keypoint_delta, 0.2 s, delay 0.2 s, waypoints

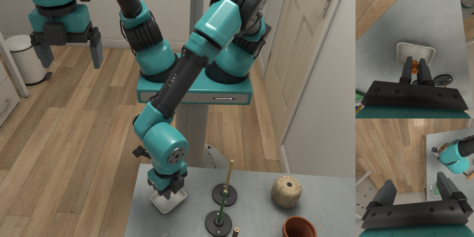R -215 317 503, 0 100 0, 100 0 -3, 94. L -25 692 429, 0 100 0, 74 0 67, 15. Camera 745, 0 70 72, 100 0 0

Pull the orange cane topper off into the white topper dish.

L499505499491500491514501512
